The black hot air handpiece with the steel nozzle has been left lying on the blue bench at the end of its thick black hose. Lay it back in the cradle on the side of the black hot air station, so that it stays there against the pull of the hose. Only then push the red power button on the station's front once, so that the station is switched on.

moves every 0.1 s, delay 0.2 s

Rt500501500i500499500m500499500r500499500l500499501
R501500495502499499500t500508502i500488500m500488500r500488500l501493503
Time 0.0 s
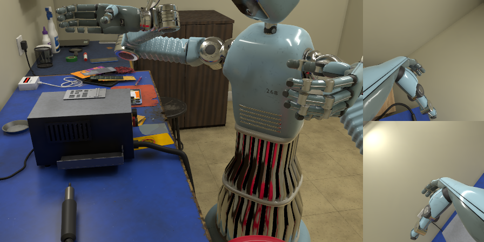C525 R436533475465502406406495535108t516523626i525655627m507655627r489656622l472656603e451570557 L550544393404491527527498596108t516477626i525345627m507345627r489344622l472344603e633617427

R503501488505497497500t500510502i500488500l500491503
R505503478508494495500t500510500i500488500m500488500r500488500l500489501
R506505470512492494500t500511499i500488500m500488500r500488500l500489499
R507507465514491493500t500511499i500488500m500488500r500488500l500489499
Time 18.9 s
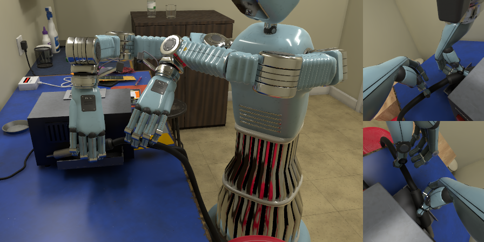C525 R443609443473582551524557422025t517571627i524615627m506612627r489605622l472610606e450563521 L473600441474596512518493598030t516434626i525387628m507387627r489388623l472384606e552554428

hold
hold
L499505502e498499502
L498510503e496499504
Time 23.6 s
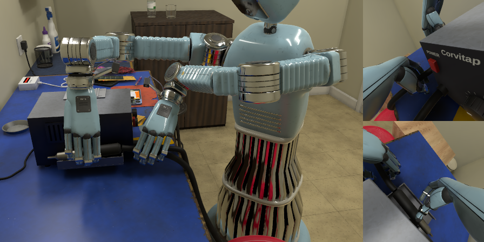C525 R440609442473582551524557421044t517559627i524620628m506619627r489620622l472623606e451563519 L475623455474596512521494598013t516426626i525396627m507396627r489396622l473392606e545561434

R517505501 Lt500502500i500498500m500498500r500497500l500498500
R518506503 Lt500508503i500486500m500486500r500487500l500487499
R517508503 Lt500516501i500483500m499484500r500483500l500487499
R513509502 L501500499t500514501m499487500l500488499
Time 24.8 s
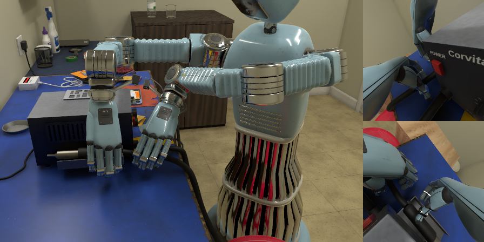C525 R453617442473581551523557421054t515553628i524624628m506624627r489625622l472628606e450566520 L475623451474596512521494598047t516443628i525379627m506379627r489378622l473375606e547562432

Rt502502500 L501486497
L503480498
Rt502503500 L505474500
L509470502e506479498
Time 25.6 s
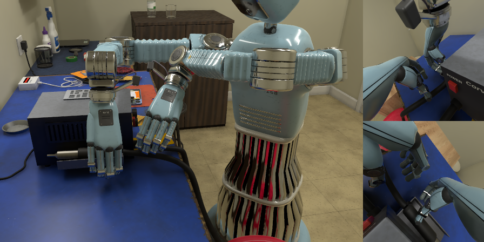C525 R453617441473581552524558422055t515552628i524624628m506624627r489625622l472628606e450566519 L479607450474596512521494598047t516443628i525379627m506379627r489378622l473375606e551551430

R501497500 L511487503e507481502
R501495500t502504500 L508491502e505488501
R501494500 L505494501
R501495500t500501500 L502497500
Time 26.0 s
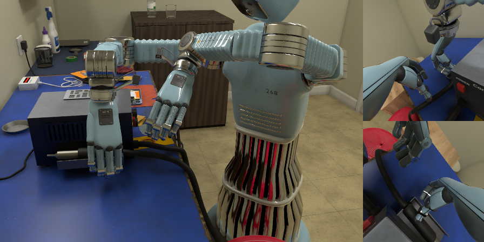C525 R453617441473581552524558422053t517554628i524624628m506624627r489625622l472628606e450566519 L485599451474596512521494598047t516443628i525379627m506379627r489378622l473375606e555540430

L501499500
Rt499498500
hold
Rt499498500
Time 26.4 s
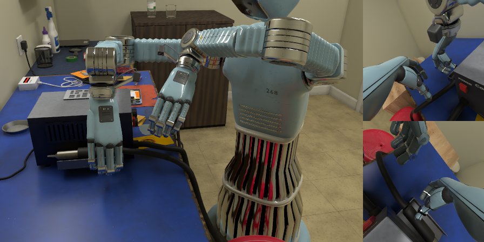C525 R453615441473582551524557421051t518557628i524624628m506624627r489625622l472628606e450565519 L486598452474596512521494598047t516443628i525379627m506379627r489378622l473375606e556538430

Rt499498500
hold
L500501501
hold
L500500500
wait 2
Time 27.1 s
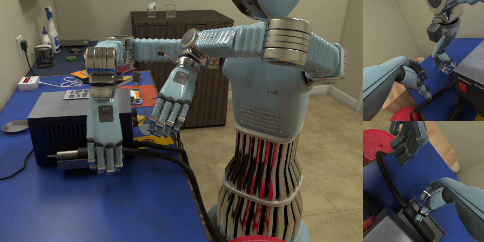C525 R453615441473582551524557421054t516554628i524624628m506624627r489625622l472628606e450565519 L486598452474596512521494598047t516443628i525379627m506379627r489378622l473375606e556538430

R500488499
R499476498 L501500501t500506500i500494500m500494500r500494500l500494500
R498467498 L503500508500503502500t500518500i500482500m500482500r500482500l500482500
R495462499 L505501516500507503500t500524501i500476500m500477500r500475500l500474500
R491457501 L507502523500511504500t500524500i500478500m500474499r500473500l498474494
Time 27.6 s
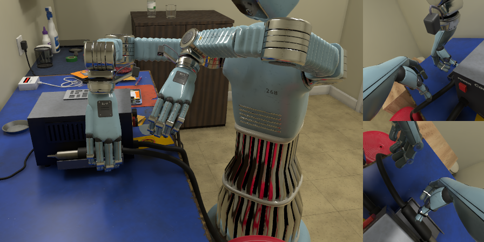C525 R453610441473582551524557421054t516554628i524624628m506624627r489625622l472628606e451563518 L486598452474596512521494598050t516444628i525378627m506378627r489377622l473374606e556538430

R488454503e505476494 L508502529501513505500i500486500m500483499l499488496
R487453505e506475495 L509502532501514506500t500513497i500490499m500490499l500498499
R487455505e506480492 L510503533501515506500m500497500
R490464504 L509504531501515506500
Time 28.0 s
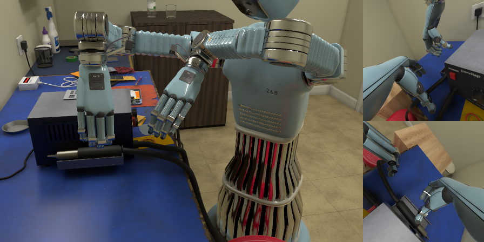C525 R449592441474582551524557421054t516554628i524624628m506624627r489625622l472628606e452556516 L488599461470594516535495593104t516470628i525350628m506348627r489346623l471343602e556538430

R492474502 L508503529501513505500i500499500
R496485501 L507501525500511504500t500502499l500499499
R499495501 L505501518500508503500e497500503
L502502509501504502500e499499501
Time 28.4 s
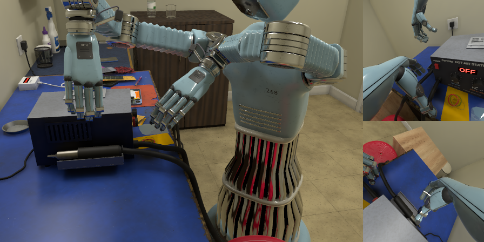C525 R444576442474582551524557421054t516554628i524624628m506624627r489625622l472628606e455548513 L492600475466591523555499584108t517476627i525345627m506345627r489344623l472345604e555540430

L501500503
hold
hold
hold
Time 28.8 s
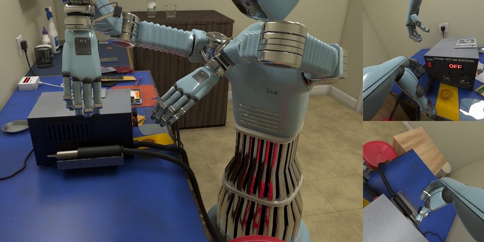C525 R444575443473582551524557421054t516554628i524624628m506624627r489625622l472628606e455548512 L493600480465590526561501579108t517476626i525345627m506345627r489344623l473346604e554540431

hold
R501500500
R501500500
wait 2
Lt505498501i500497499m500499500
Lt533476501i501486493m500491499r500496499l499498498
Lt558445485i502469481m499466491r498486495l497495496
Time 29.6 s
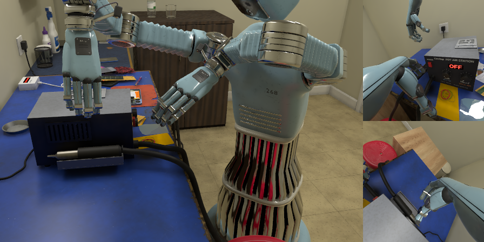C525 R444575443473582551524557421054t516554628i524624628m506624627r489625622l472628606e455548512 L493600480465590526561501579108t517476626i525345627m506345627r489344623l473346604e554540431

Lt556419459i503461469m499452480r495466484l490487486
Lt517412439i503468469m498457475r493458471l485480475
Lt485435448i501485483m499475478r494472478l486483476
Lt475465472i501493490m499489487r497487485l492490484
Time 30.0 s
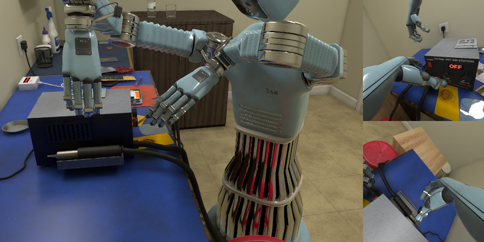C525 R444575443473582551524557421054t516554628i524624628m506624627r489625622l472628606e455548512 L493600480465590526561501580097t576426613i527314609m506311619r487327617l469342601e554540431

Lt484489494i501499498m500497496r499497495
Lt493501506i502507511m500522521r500509510l498498496
Lt492508515i503516522m500595540r504566539l502524522
Lt485514519i502529532m501641498r508627515l514581527
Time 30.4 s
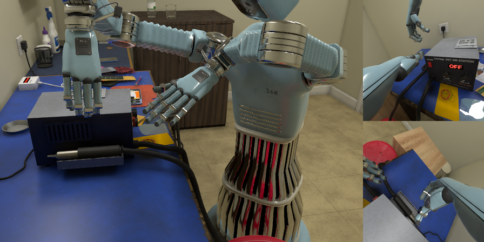C525 R444575443473582551524557421054t516554628i524624628m506624627r489625622l472628606e455548512 L493600480465590526561501580054t562362562i529297589m505286597r481297593l457328583e554540431

Lt478515517i502523522m501619447r509626460l521610489
Lt484511510i501514512m501556436r505574438l516584450
Lt490506503i500510507l510533448
Lt496503501i499507505m500500490r500502488
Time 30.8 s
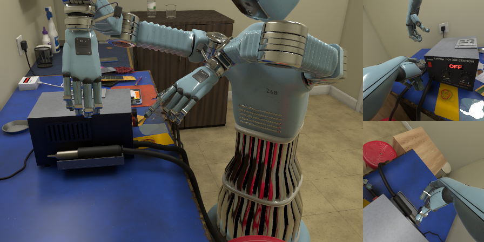C525 R444575443473582551524557421054t516554628i524624628m506624627r489625622l472628606e455548512 L493600480465590526561501579000t545374582i532323620m506427605r489423611l469410609e554540431

Lt497502500m500500497l501500493
L497502500m500500498r500500497
L491506501r500500497
L487508501r500500497
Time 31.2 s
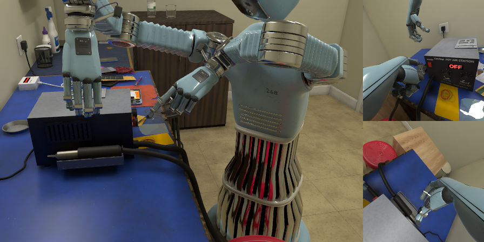C525 R444575443473582551524557421054t516554628i524624628m506624627r489625622l472628606e455548512 L493600480465590526561501579000t535381586i532333627m506437570r491442569l479443558e554540431

L487507500r500500497
L489504499r500500497
L490502499
L492501499r500499498
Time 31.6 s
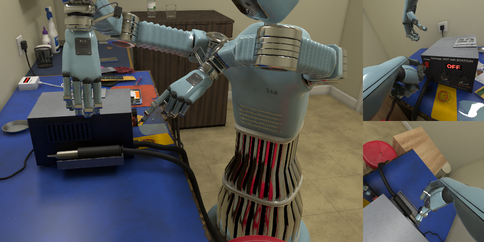C525 R444575443473582551524557421054t516554628i524624628m506624627r489625622l472628606e455548512 L488603480465590526561501579000t534381586i532333627m506437569r491442566l479443556e552542432

L493500499
L495499499
hold
L499500500
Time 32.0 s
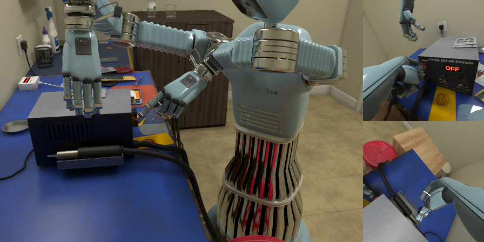C525 R444575443473582551524557421054t516554628i524624628m506624627r489625622l472628606e455548512 L484604480465590526561501579000t534381586i531334627m506437569r491442563l479443556e551543432

Li501498499
Li502498499
L505499501i502497498
L515497502
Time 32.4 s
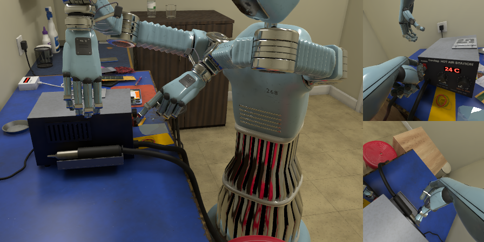C525 R444575443473582551524557421054t516554628i524624628m506624627r489625622l472628606e455548512 L483603480465590526560501580000t534381586i531335628m506437569r491441563l479443556e551543433

L521489497e512490492
L520480488i500501500e522483487
Re500500500 L516473481e530481483
L512470477i499501501e535483481
